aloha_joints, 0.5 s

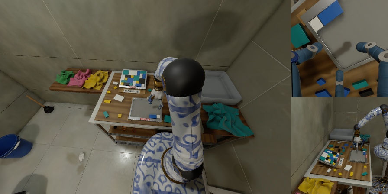R joints -39 23 -26 114 14 51 -24, 426 118 90, -10 -1 -99, 87 49 -10, 75, tips 0 -45 146, 39 22 146, -40 23 147. Torso joints 526. Base. Head 6 53. Camera 14 159 702, 60 6 -80, 11 -99 0
[-0.676, 0.410, -0.449, 1.992, 0.238, 0.895, -0.422, 0.53, 0.000, -0.045, 0.146, 0.039, 0.022, 0.146, -0.040, 0.023, 0.147, 0.526, 0.000, 0.000, 0.000, 0.105, 0.922]

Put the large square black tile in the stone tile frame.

[-0.464, 0.647, -0.451, 1.603, 0.299, 1.020, -0.604, 0.53, 0.000, -0.045, 0.146, 0.039, 0.022, 0.146, -0.040, 0.023, 0.147, 0.527, 0.000, 0.000, 0.000, 0.105, 0.922]
